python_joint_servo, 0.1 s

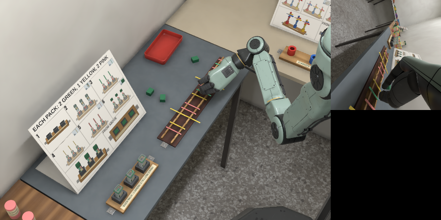R joints 53 12 93 58 -103 -129, 507 -247 52, 62 -2 -78, 17 98 11, 0, tips 20 43 148, 22 70 151, 8 52 89, -13 48 80. Torso joints 676. Base. Camera 132 928 1449, 26 -57 -78, -90 -43 1
arm.servo_j([0.922, 0.206, 1.620, 1.013, -1.805, -2.253])
arm.gripper.move(0.000)
arm.move_thumb(0.020, 0.043, 0.148)
arm.move_index(0.022, 0.070, 0.151)
arm.move_middle(0.008, 0.052, 0.089)
arm.move_ring(-0.013, 0.048, 0.080)
torso.move(0.676)
base.move(0.000, 0.000, 0.000)

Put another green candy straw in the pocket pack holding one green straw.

arm.servo_j([0.935, 0.209, 1.596, 1.006, -1.796, -2.310])
arm.move_thumb(0.020, 0.042, 0.149)
arm.move_middle(0.008, 0.052, 0.090)
base.move(0.000, 0.000, -0.001)
